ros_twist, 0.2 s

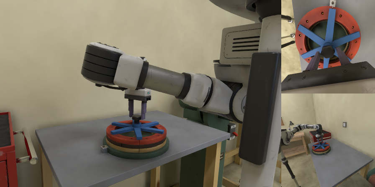R 647 39 129, -1 1 -100, 94 34 0, 53. Base. Camera -7 499 351, 80 -58 -15, -59 -81 3

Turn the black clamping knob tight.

twist: {linear: {x: -0.002, y: -0.002, z: -0.002}, angular: {x: 0.01, y: -0.03, z: 2.20}}
gripper: {position: 0.053}
cmd_vel: {linear: {x: 0.000, y: 0.000}, angular: {z: 0.00}}
